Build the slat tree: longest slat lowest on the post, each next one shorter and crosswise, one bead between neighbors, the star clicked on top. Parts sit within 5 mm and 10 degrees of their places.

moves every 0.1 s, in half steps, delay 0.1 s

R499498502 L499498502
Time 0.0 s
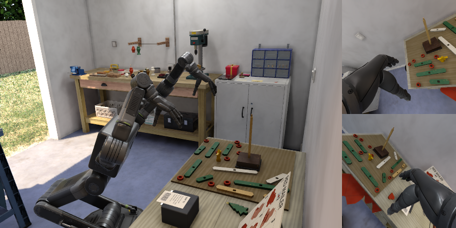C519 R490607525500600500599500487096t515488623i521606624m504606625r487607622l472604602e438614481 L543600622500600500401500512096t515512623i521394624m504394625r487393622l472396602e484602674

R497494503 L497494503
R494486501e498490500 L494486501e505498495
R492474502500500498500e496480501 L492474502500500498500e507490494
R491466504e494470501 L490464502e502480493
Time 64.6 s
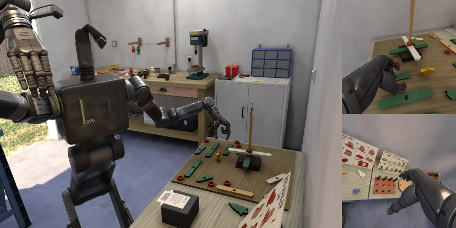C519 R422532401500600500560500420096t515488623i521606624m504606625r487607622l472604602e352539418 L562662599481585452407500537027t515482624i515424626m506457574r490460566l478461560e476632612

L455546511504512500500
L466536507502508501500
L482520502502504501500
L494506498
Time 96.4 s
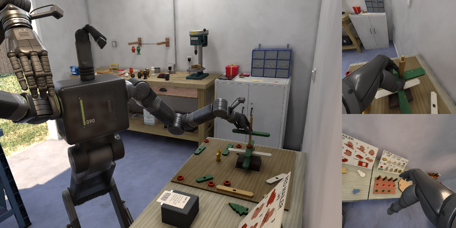C519 R422532400500600500560500420096t515488623i521606624m504606625r487607622l472604602e352539418 L594636559557579476461500408013t515473624i515435625m507455563r490458556l478459551e502633590

L498566499e473518499
L498548499e482512498
L498528499e490506498
L498514499
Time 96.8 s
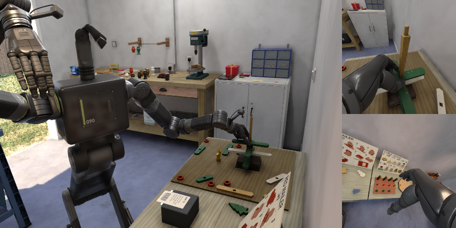C519 R422532400500600500560500420096t515488623i521606624m504606625r487607622l472604602e352539418 L594649559557579476461500408013t515473624i515435625m507455563r490458556l478459551e496637590

hold
hold
Lt500496499i500504499
L501498498t500499500i500501500
L501496498t500501500i500499500
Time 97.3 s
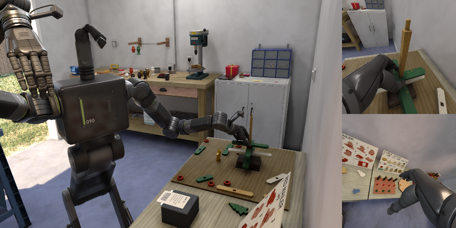C519 R422532400500600500560500420096t515488623i521606624m504606625r487607622l472604602e352539418 L594650559557579476461500408014t515474624i515434625m507455564r490458556l478459551e495638590

Lt500502500i500499500
L498494499t500502500i500498500
L496490500t500503500i500497500
L488482504t500508500i500491500m500501504r500502502l500501502
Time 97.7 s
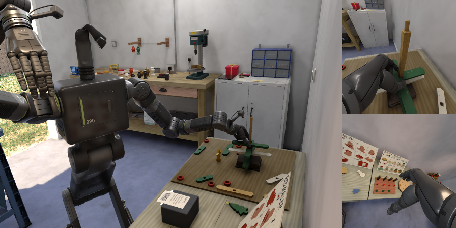C519 R422532400500600500560500420096t515488623i521606624m504606625r487607622l472604602e352539418 L594650559557579476461500408017t515476624i515432626m507455564r490458556l478459551e495638590

L482474508t500508500i500490500m500501507r500502506l500501503
L472474511499506502500i500493500m500501507
L462478510499512502500m499500506l501501506
L451484501501518503500m499500504r500500502
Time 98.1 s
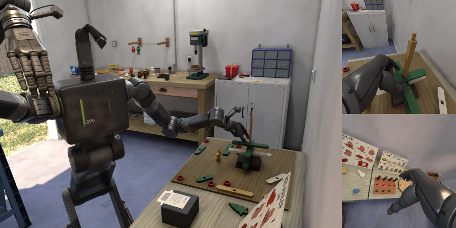C519 R422532400500600500560500420096t515488623i521606624m504606625r487607622l472604602e352539418 L588645561555579474457500410029t515483624i515423626m507457571r490460562l478460555e492638594

L442488489502522501500r500500502e461500537
L435496474502526501500m500500502r500500502e457500535
L432504460501528503500r500500502l500500501e455504528
L429518449501530503500r500500502e454506521
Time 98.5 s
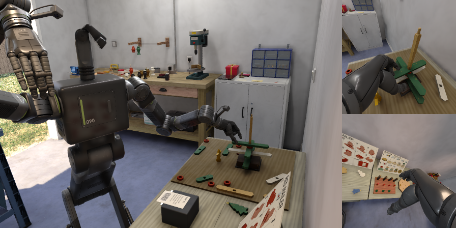C519 R422532400500600500560500420096t515488623i521606624m504606625r487607622l472604602e352539418 L577644557550580467444500417029t515484624i515423626m506457574r490460564l479461559e486638599

L428530442501530503500r500500502e453506519
L426540434503530503500e455508511
L428546429503528503500e460510504
L431552426503524503500e468512495
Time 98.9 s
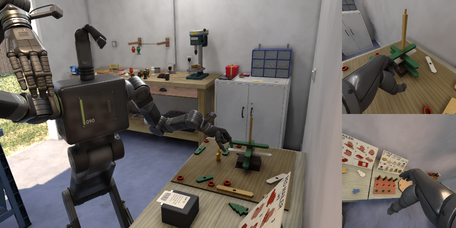C519 R422532400500600500560500420096t515488623i521606624m504606625r487607622l472604602e352539418 L561651544541581458428500431029t515484624i515423626m506457574r490460566l479461559e476639603

L435552423504522506500e476516485
L439550422504518506500e484520475
L445548422505514504500e489522466
L450546426505510504500e491524460
